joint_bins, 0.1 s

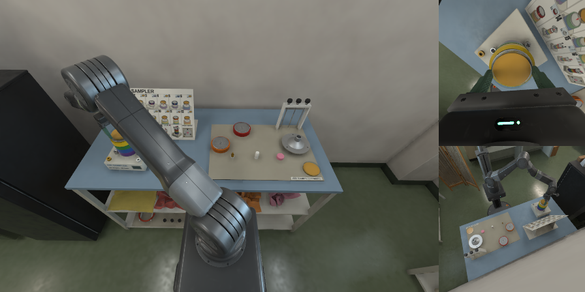R joints -53 62 47 0 70 -1, 522 506 963, 0 0 -100, 81 -59 0, 86. Torso joints 533. Base. Head 1 49. Camera -91 5 1571, 65 1 -76, 2 -100 0

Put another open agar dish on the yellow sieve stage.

128 128 128 128 128 128 188 128 128 128 128 128 128
